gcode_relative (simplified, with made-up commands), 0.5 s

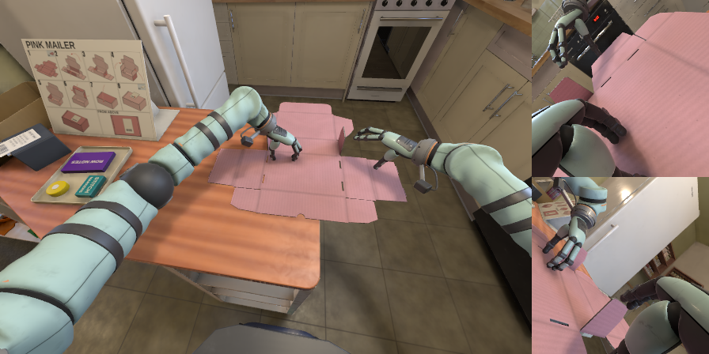R 634 -195 862, 37 43 -82, 53 62 57, 81, tips 13 -11 103, 18 89 104, 4 89 105. L 632 35 815, 0 0 -100, -13 99 0, 48, tips 13 -9 104, 17 -69 105, 3 -69 105. Base. Head 9 38. Camera 200 12 1263, 61 12 -78, 14 -99 -4

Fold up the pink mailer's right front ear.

T1 G91 G1 X-90.4 Y-44.6 Z-33.6
T2 G91 G1 X-0.1 Y-0.3 Z0.1 A0.0 B0.0 C0.0 S47.7
T2 M100 (index) 1.3 -1.4 1.0
